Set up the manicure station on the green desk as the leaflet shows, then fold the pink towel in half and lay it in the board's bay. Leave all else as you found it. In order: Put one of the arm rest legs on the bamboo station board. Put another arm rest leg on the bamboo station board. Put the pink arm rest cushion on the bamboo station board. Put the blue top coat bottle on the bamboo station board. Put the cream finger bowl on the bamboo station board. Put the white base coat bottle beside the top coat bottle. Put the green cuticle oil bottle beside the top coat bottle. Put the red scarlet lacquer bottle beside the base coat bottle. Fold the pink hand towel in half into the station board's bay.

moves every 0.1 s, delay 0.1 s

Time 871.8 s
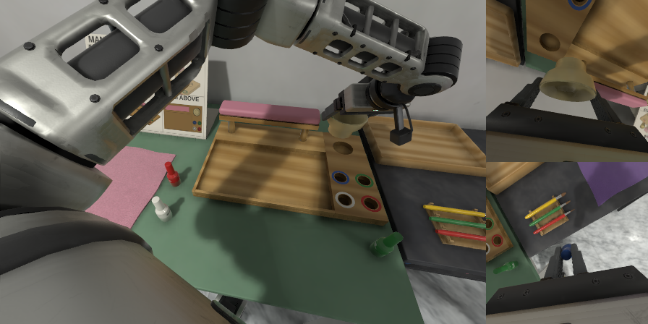C547 R627571267518592535589500455017e616528176 L562568355499579562400499499089e493504319 E531548

L520511512500519499500e499510505
L520513512500519499500
L519517512500519500500
L519524511500519500500
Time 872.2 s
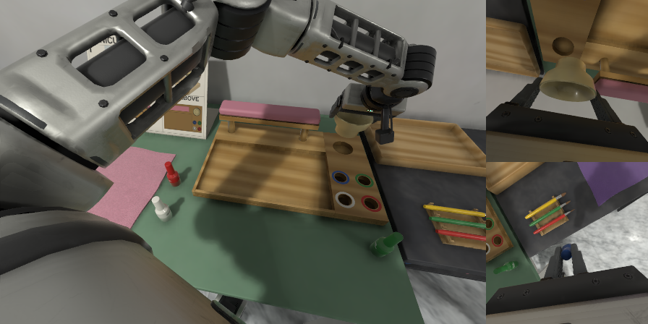C547 R627571267518592535589500455017e616528176 L571574361519579558405499531089e493510321 E531548

L518531510501517499500
L512533507500511499500
L506529503500506500500
L502517500
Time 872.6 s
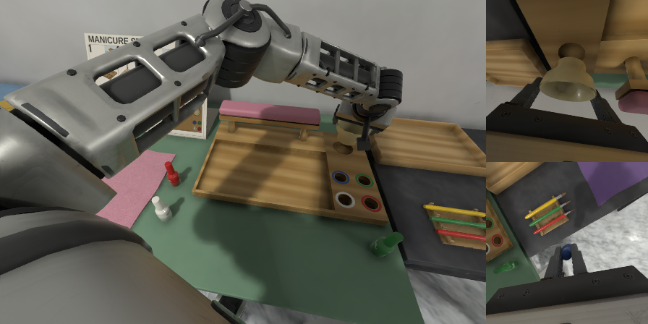C547 R627571267518592535589500455017e616528176 L577585365530579554413500550089e494519322 E531548

hold
hold
hold
hold
L500502501
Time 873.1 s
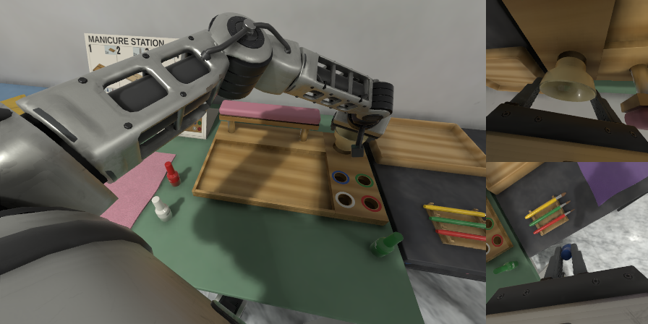C547 R627571267518592535589500455017e616528176 L578590365531579553414499551089e494522322 E531548

L500505501
L500508500
L500509500
L500510500e502504498
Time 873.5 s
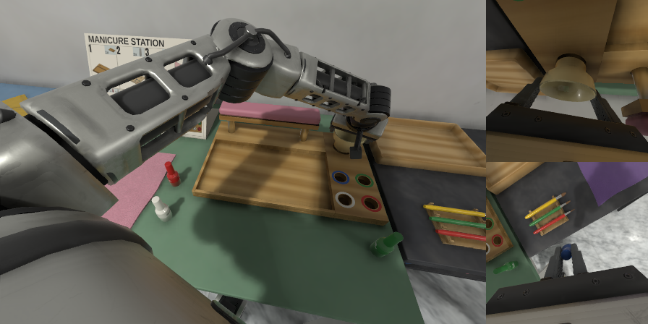C547 R627571267518592535589500455017e616528176 L578593365531579553414499551089e495524321 E531548

L500510500e503504498
L500508500e502503499
L499506500
hold
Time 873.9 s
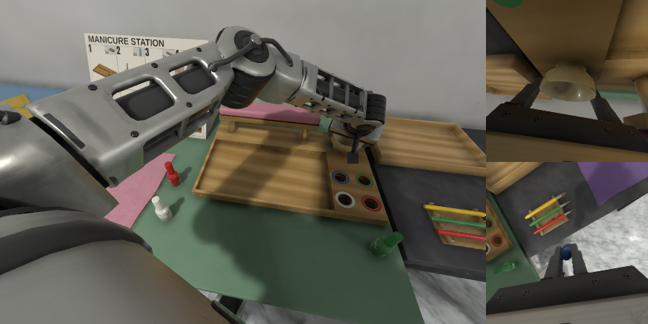C547 R627571267518592535589500455017e616528176 L578596365531579553414499551089e496525321 E531548

L500501500
hold
hold
L500500499500500500520
hold
